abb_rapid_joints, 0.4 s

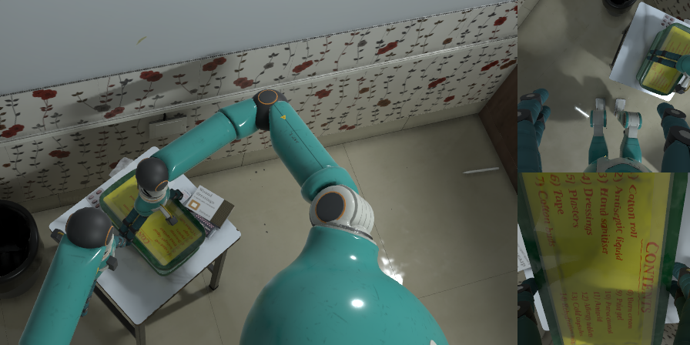R joints 93 62 -61 109 74 -87 -4, 512 -161 550, 0 1 -100, 32 95 1, 126, tips 0 -85 139, 12 83 141, -12 83 140. L joints 147 63 -77 107 -65 97 -12, 473 90 846, 0 0 -100, 0 -100 0, 126, tips 0 75 145, 12 -74 147, -12 -74 147. Torso joints 195. Camera 162 406 2189, 10 -44 -89, -88 -46 13
T_ROB_R: MoveAbsJ [93.2,61.7,-60.8,108.6,74.3,-87.4,-4.4], vmax, fine, tool0;
T_ROB_R: g_MoveTo 126.1;
T_ROB_R: Set_thumb [0.0,-84.7,139.5];
T_ROB_R: Set_index [11.5,83.2,140.6];
T_ROB_R: Set_middle [-11.5,83.3,140.3];
T_ROB_L: MoveAbsJ [146.9,63.2,-77.1,107.4,-65.0,97.5,-11.5], vmax, fine, tool0;
T_ROB_L: g_MoveTo 126.1;
T_ROB_L: Set_thumb [0.0,75.1,145.4];
T_ROB_L: Set_index [11.5,-74.0,146.6];
T_ROB_L: Set_middle [-11.5,-74.0,146.6];
Set_torso [195.2];

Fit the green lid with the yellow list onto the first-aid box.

T_ROB_R: MoveAbsJ [93.5,60.8,-61.7,108.4,72.8,-88.2,-3.5], vmax, fine, tool0;
T_ROB_R: g_MoveTo 125.9;
T_ROB_R: Set_thumb [0.0,-63.6,147.5];
T_ROB_R: Set_index [11.5,67.7,146.9];
T_ROB_R: Set_middle [-11.5,67.0,146.9];
